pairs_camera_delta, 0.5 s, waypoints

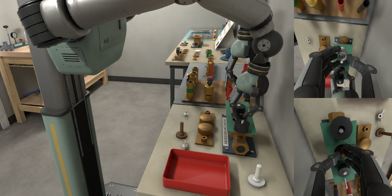R 311 52 732, -12 88 47, -95 -24 20, 9, tips 0 -15 145, 23 10 147, 0 12 147, -23 11 146. L 346 -70 823, 3 91 42, 96 9 -27, 22, tips 0 18 145, 23 -14 145, 0 -22 147, -23 -13 145. Base. Camera 468, -5 -91 -42

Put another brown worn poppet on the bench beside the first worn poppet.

R: position x=-1 y=-19 z=-9 grip=-9 thumb thumb_x=+0 thumb_y=+5 thumb_z=-2 index index_x=+0 index_y=-3 index_z=-1 middle middle_x=+0 middle_y=-6 middle_z=-2 ring ring_x=+0 ring_y=-3 ring_z=-1 | L: position x=+0 y=+0 z=+0 grip=-15 thumb thumb_x=+0 thumb_y=-7 thumb_z=-2 index index_x=+0 index_y=-1 index_z=+0 middle middle_x=+0 middle_y=+10 middle_z=-3 ring ring_x=+0 ring_y=+0 ring_z=+0 | base forward=+0 left=+0 turn_left=+0.0
